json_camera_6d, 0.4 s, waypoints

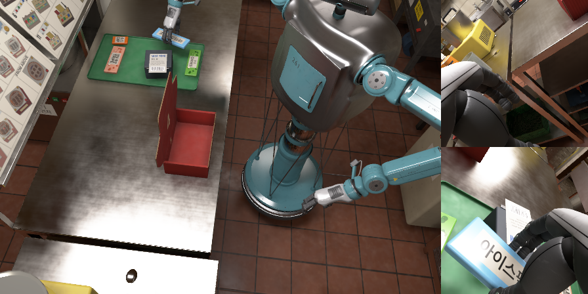R -214 -493 1666, -5 53 84, -45 74 -50, 53, tips 15 12 124, 21 80 125, 4 80 125. L 315 198 1227, -18 56 81, 96 -9 27, 60, tips 15 -9 125, 21 -84 125, 4 -85 125. Base. Camera 2115, 4 -54 -84
{"right": {"position": [-0.214, -0.493, 1.666], "rotation": [0.894, 0.401, -0.200, -0.445, 0.744, -0.498], "gripper": 0.053, "thumb": [0.015, 0.012, 0.124], "index": [0.021, 0.080, 0.125], "middle": [0.004, 0.080, 0.125]}, "left": {"position": [0.315, 0.198, 1.227], "rotation": [-0.220, -0.827, 0.518, 0.959, -0.086, 0.271], "gripper": 0.060, "thumb": [0.015, -0.009, 0.125], "index": [0.021, -0.084, 0.125], "middle": [0.004, -0.085, 0.125]}, "base": [0.000, 0.000, 0.000]}

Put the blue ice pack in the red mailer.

{"right": {"position": [-0.142, -0.373, 1.593], "rotation": [0.724, 0.596, -0.346, -0.688, 0.596, -0.414], "gripper": 0.038, "thumb": [0.016, 0.026, 0.123], "index": [0.020, 0.071, 0.124], "middle": [0.004, 0.075, 0.124]}, "left": {"position": [0.315, 0.198, 1.227], "rotation": [-0.220, -0.827, 0.518, 0.959, -0.086, 0.271], "gripper": 0.060, "thumb": [0.015, -0.009, 0.125], "index": [0.021, -0.084, 0.125], "middle": [0.004, -0.085, 0.125]}, "base": [0.000, 0.000, 0.000]}
